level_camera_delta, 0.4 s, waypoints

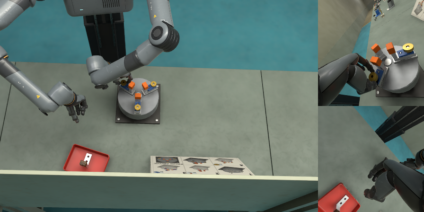R -281 1434 564, 16 85 -50, 14 48 87, 33, tips 16 22 123, 26 72 125, 6 72 124, -13 41 66. L -99 1490 764, 1 100 0, -92 1 -40, 12, tips 15 -28 123, 25 -68 125, 6 -44 65, -13 -42 58. Camera 1641, 4 92 40, 100 -5 0

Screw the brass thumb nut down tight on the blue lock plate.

R500500500500500500499t500500500i500500500r500500500 L499500498500408501506t501504500i500497500m500500500r500501501
